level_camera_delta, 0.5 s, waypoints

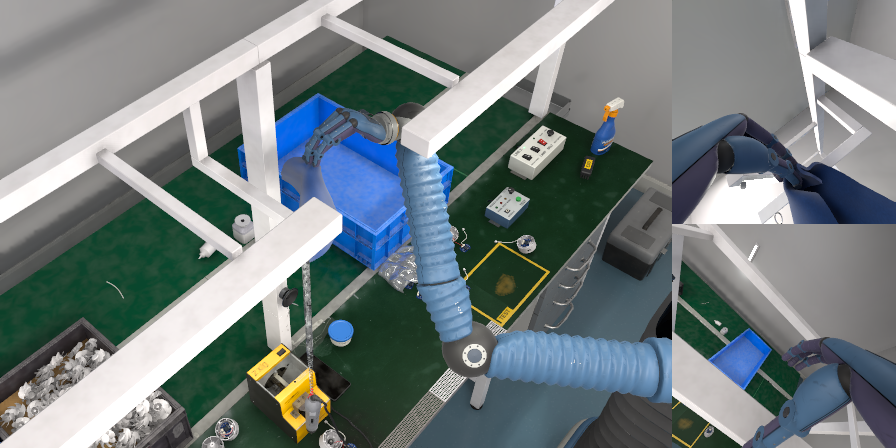R 513 720 1419, 0 100 0, -75 0 66, 116, tips 15 -27 139, 23 111 142, 6 111 142, -11 111 137. L -48 938 1048, -78 34 -53, 29 94 19, 2, tips 9 -25 144, 17 -42 142, 5 -43 144, -10 -42 138. Camera 2543, 0 73 68, 100 0 0

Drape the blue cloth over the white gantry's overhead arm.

R500500500 L460470450500500500498t507477500i501514493m500509495
